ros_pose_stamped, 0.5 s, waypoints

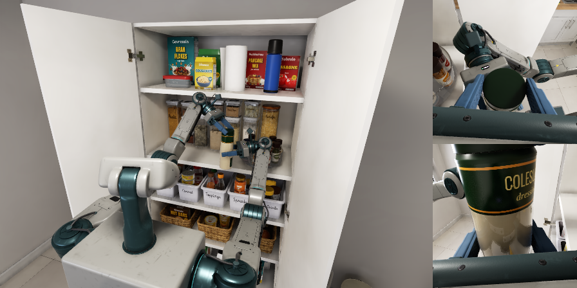R 696 -45 1477, -33 93 -17, 94 34 0, 62. L 703 -63 1589, -17 -78 -60, -98 19 2, 61. Camera -310 -303 1903, 90 26 -35, 29 -96 2
right_pose: {position: {x: 0.6964, y: -0.0451, z: 1.4770}, orientation: {x: -0.438, y: -0.625, z: -0.372, w: 0.528}}
right_gripper: {position: 0.0620}
left_pose: {position: {x: 0.7032, y: -0.0627, z: 1.5893}, orientation: {x: 0.571, y: -0.689, z: 0.276, w: 0.350}}
left_gripper: {position: 0.0608}

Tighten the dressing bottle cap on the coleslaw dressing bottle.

right_pose: {position: {x: 0.6942, y: -0.0443, z: 1.4782}, orientation: {x: -0.426, y: -0.633, z: -0.364, w: 0.534}}
right_gripper: {position: 0.0527}
left_pose: {position: {x: 0.7020, y: -0.0626, z: 1.5892}, orientation: {x: 0.560, y: -0.697, z: 0.276, w: 0.352}}
left_gripper: {position: 0.0878}
